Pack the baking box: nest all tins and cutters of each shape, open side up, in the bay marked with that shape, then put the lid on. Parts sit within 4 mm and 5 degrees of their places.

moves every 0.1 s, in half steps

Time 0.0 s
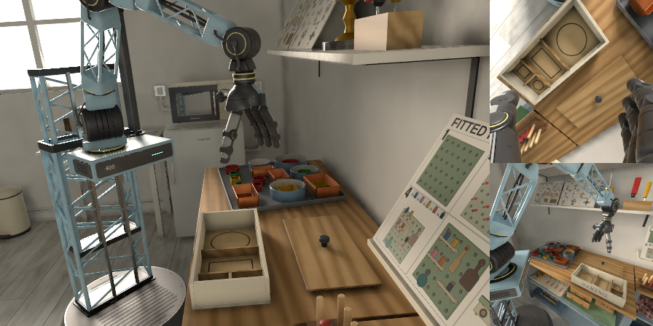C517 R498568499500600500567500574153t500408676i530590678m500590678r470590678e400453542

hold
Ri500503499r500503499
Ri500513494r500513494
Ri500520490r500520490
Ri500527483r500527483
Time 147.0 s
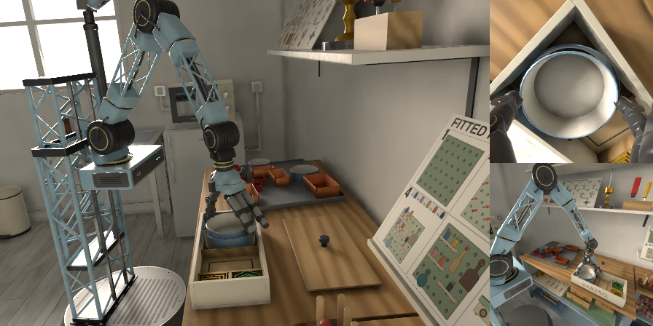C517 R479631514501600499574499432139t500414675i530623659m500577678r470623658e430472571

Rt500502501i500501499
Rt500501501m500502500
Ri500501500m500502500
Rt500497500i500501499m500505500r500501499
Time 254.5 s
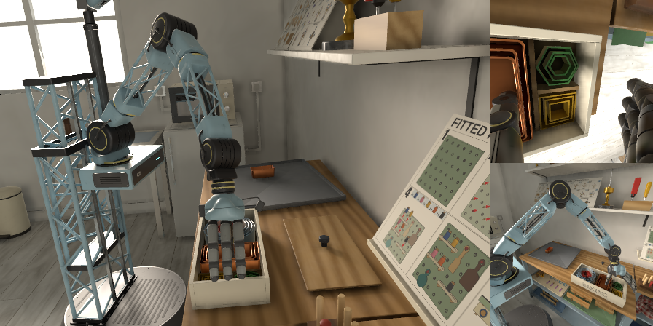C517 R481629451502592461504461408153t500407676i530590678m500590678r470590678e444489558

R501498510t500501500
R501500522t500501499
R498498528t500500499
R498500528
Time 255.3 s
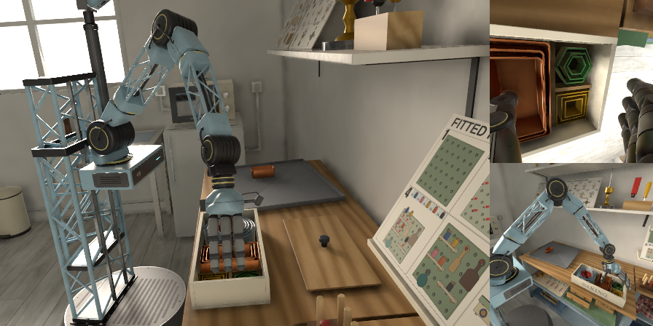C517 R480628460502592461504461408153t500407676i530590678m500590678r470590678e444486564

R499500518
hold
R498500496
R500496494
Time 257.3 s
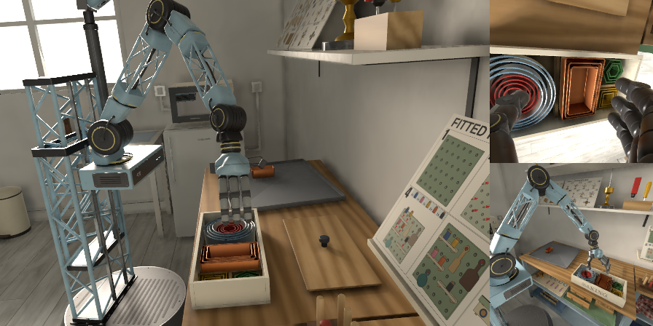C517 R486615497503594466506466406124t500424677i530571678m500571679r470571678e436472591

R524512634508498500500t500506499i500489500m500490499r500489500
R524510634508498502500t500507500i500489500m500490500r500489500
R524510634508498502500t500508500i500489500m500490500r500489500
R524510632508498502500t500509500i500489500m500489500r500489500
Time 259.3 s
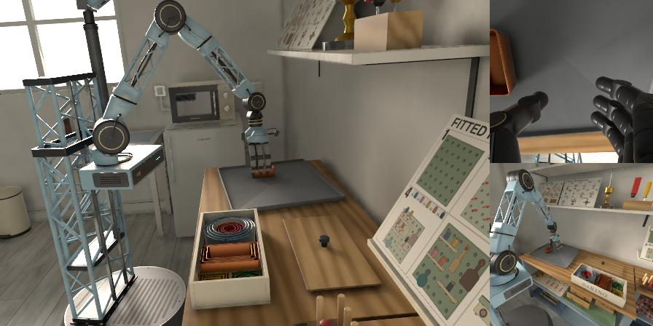C517 R508626634501599489515489402068t500453676i530544678m500544678r470544678e431470626

R524508632508498500500e533526516
R525510628508498500500e535530514
R520508607508498500500e533526510
R515506579506498500500e523520511
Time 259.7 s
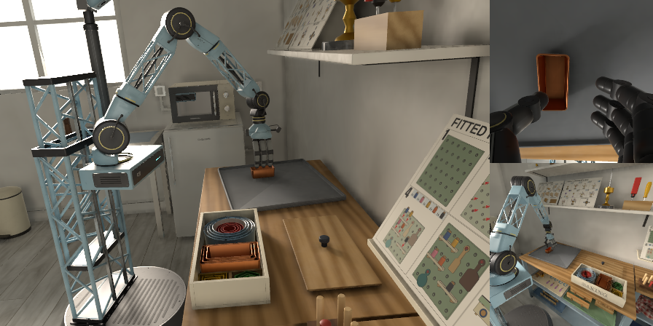C517 R512627660501600493516493402068t500453676i530544678m500544678r470544678e438476630

R508502543
hold
hold
hold
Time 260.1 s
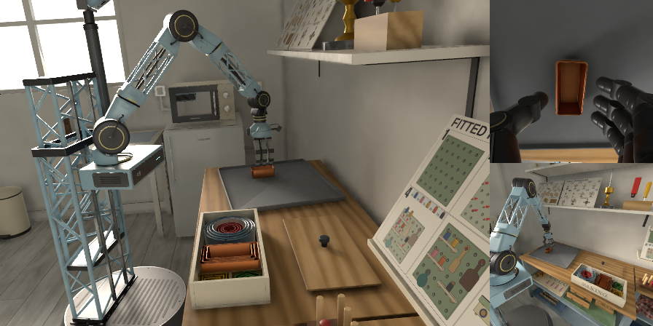C517 R513628666501600494517494402068t500453676i530544678m500544678r470544678e439477632

R502516496504500500500
R502530494
R500534494
R500526498
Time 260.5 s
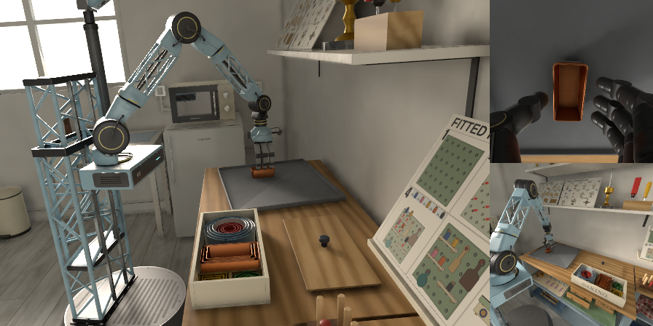C517 R513633665500600496517496402068t500453676i530544678m500544678r470544678e442479631

R500522500
R500522498
R500514500
R500504500
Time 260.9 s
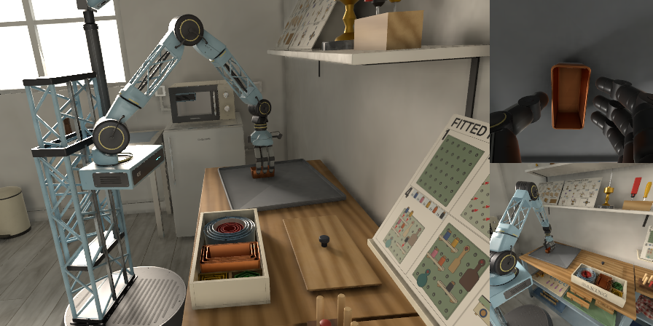C517 R513637665500600496517496402068t500453676i530544678m500544678r470544678e444481632

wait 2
Rt500504500i500496500m500497500r500497500
Rt500505500i500495500m500495500r500495500
Rt500505500i500495500r500495500
Rt500505500i500495500m500495500r500495500
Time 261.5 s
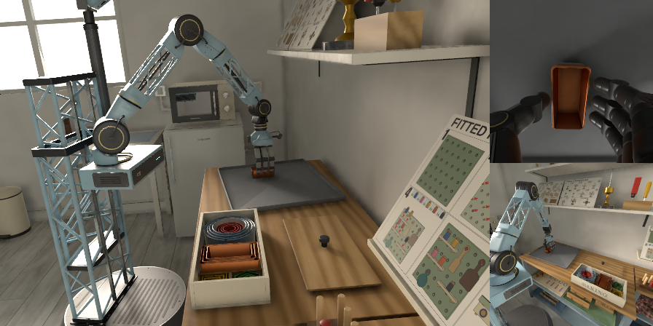C517 R513637665500600496517496401061t500457676i530540678m500540678r470540678e444481632

Rt500505500i500495500m500495500r500495500
Rt500505500i500495500m500495500r500495500
Rt500505500i500495500m500495500r500495500
Rt500501500i500495500m500495500r500495500
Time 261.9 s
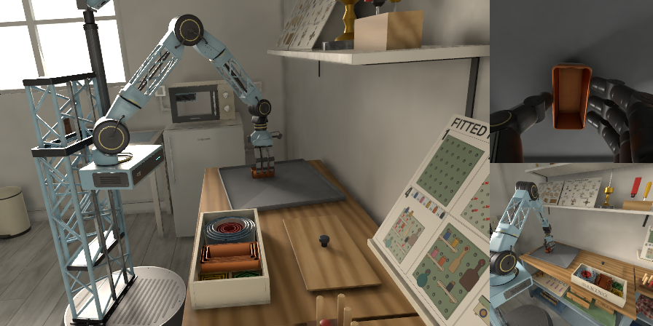C517 R513637665500600496517496401051t500460676i530534678m500534678r470534678e444481632

Rt500503500i500499500m500499500r500499500
Rt500508498i500498499m500498499r500498499
Rt500513497i500496499m500496499r500496499
Rt500513497i500494499m500495499r500494499
R498486496t500513497i500493499m500493499r500493499
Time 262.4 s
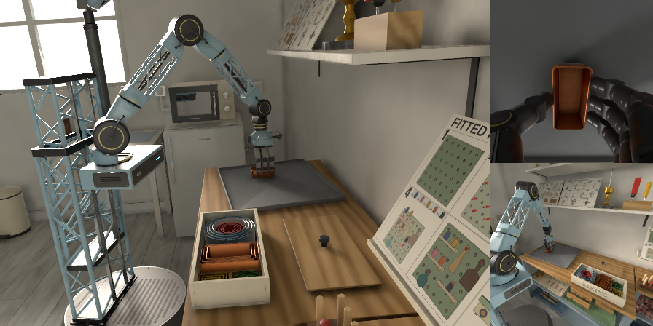C517 R513637665500600496517496401049t500462676i530535678m500535678r470535678e444481632

R497460490
R492446463
R485456421
R479474387502502500500
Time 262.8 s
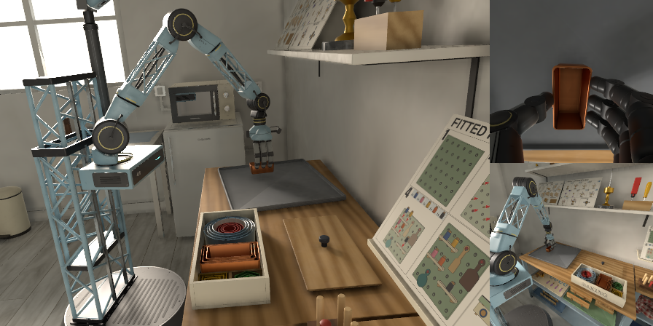C517 R512629657501600496517496402049t500462676i530534678m500534678r470534678e438475627

R475482372
R473484372500502500500e472472432
R473484372498502502500
R475486372
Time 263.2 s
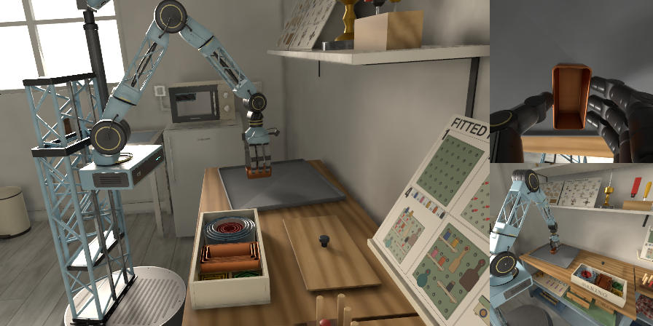C517 R507625631501600497515496401049t500462676i530534678m500534678r470534678e432469613

R475484372500504500500
R475486372
R474484370
R474486370498502502500
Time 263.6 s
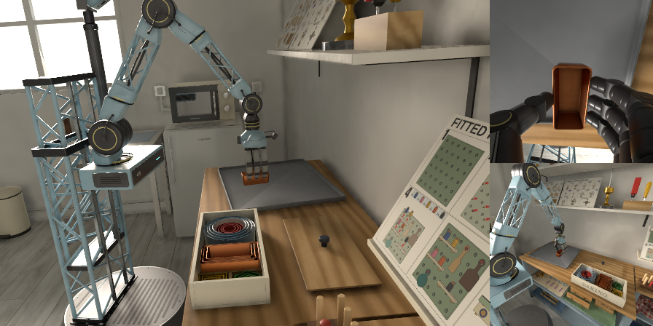C517 R502622605501600497514497401049t500462676i530534678m500534678r470534678e426465602

R475486372
R475486372500502500500e475492444
R473486372500504500500e475492444
R474484370e477494449
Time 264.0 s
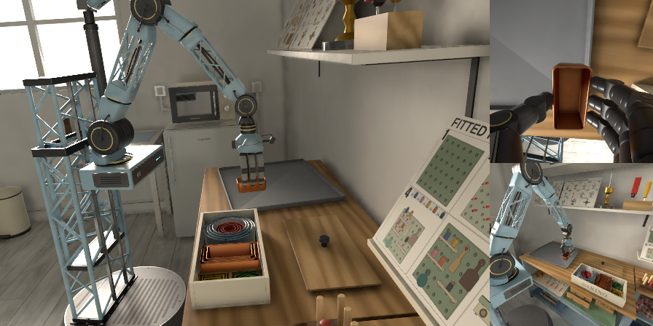C517 R498619579501600497512497401049t500462676i530534678m500534678r470534678e421463591

R475486374
R475486372498502500500
R473486372498504500500
R473484372
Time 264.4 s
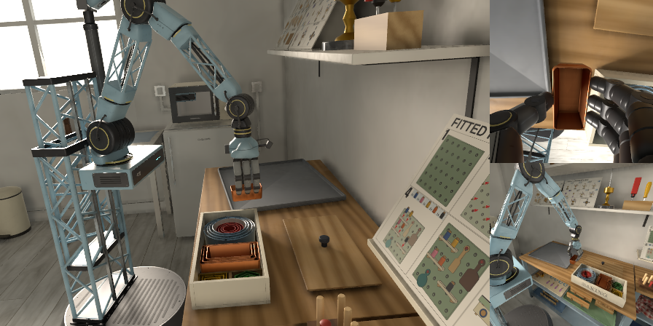C517 R493617552501600497510496401049t500462676i530534678m500534678r470534678e418463581

R475486372
R475486372500502500500
R476486370
R474484370498504500500
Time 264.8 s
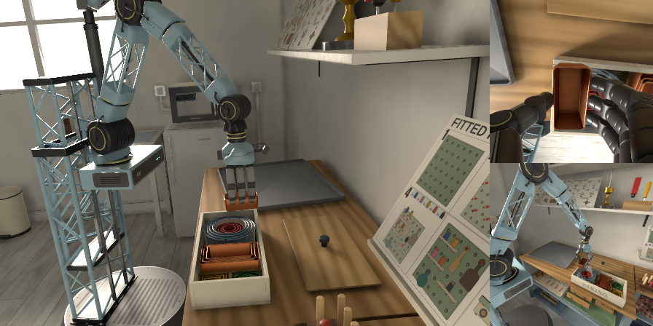C517 R488614526501600497509497400049t500462676i530534678m500534678r470534678e416464571

R473486372e502514458
R475486374e514518467
R475486372500502500500e518522467
R477494378e526528467
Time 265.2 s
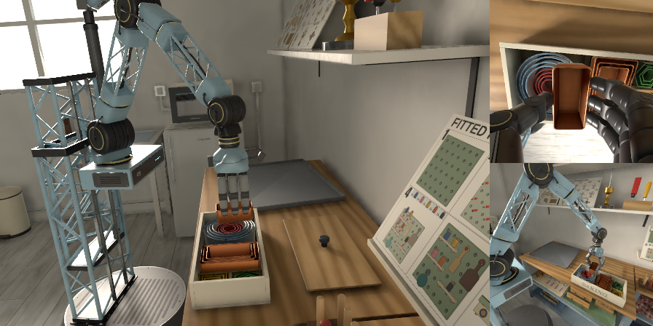C517 R484611500500600497507497400049t500462676i530534678m500534678r470534678e418468563

R477510384498504500500e532532464
R482526405e538536464
R486536427e536534468
R491532455e529526482
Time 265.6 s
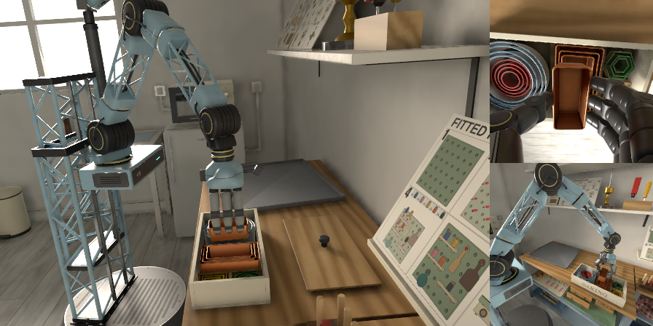C517 R480615480500600497506497400049t500462676i530534678m500534678r470534678e425475556

R495518482e514512495
Re504502502
hold
hold
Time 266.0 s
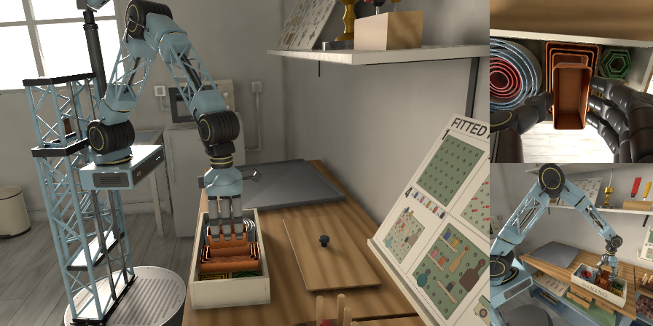C517 R480617477500600496506496400049t500462676i530534678m500534678r470534678e427477555

hold
hold
hold
R500498502
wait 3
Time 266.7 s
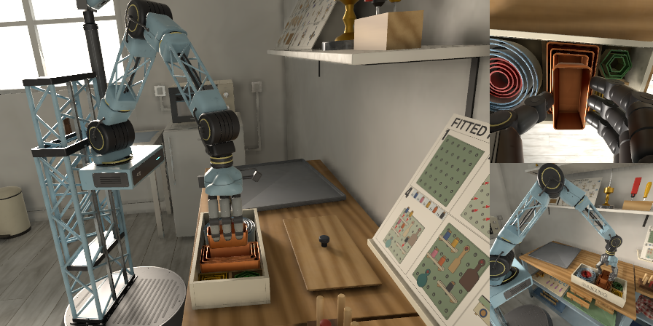C517 R480617477500600496506496400049t500462676i530534678m500534678r470534678e427477555

R502520498500502500500
R502542498
R502554498500502500500
R500548500
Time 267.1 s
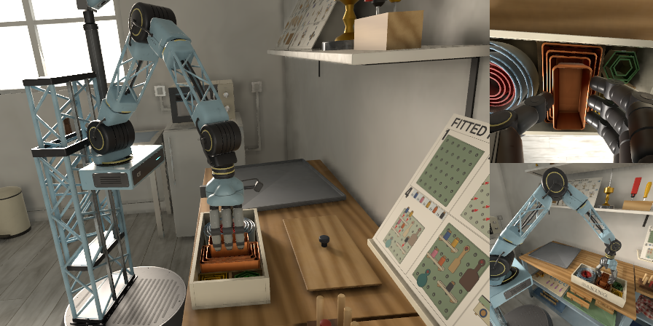C517 R480625477500600496504496400049t500462676i530534678m500534678r470534678e430480553

R498536502
R500526500
R500512500
hold
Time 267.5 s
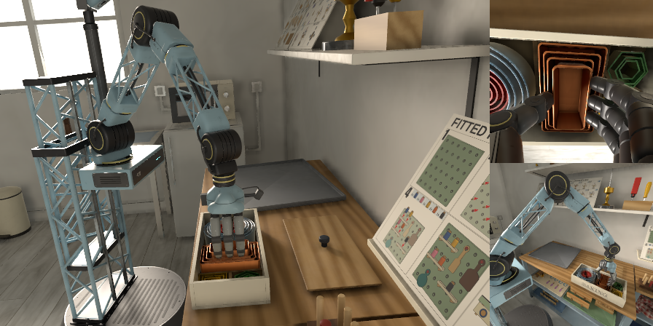C517 R480630477500600496504496400049t500462676i530534678m500534678r470534678e432482551

hold
R500500500
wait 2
Rt500506499i500496499m500497499r500497499
R500496500t500501500i500499500m500499500r500499500
Rt500499500i500501500m500501500r500501500
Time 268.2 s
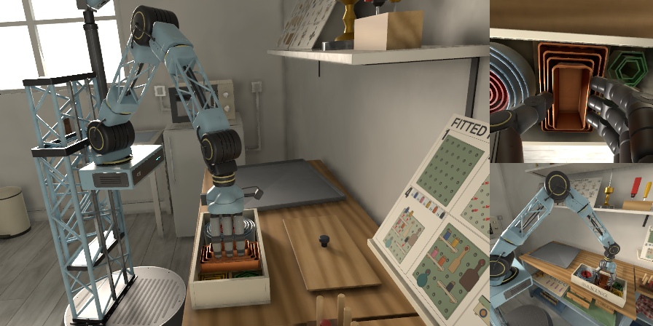C517 R480630477500600496504496400051t500461676i530535678m500535678r470535678e432482551

R500494500i500501500
R500490500t500499500i500501500m500501500r500501500
R500480500i500502500m500502500r500502500
R498468500t500495500i500505500m500505500r500505500
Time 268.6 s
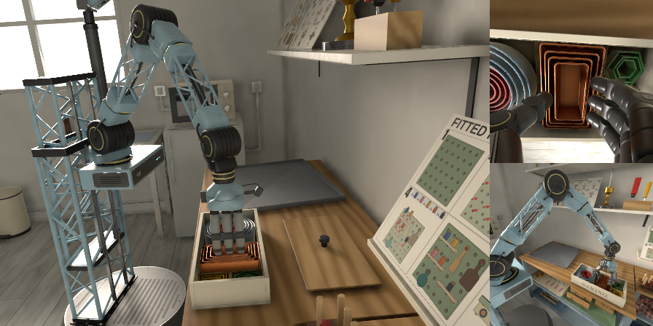C517 R480627477500600496504496400054t500460676i530537678m500537678r470537678e431481551

R498462502i500506500m500505500r500506500
R500472500t500497500m500504500r500504500
Ri500502500
hold
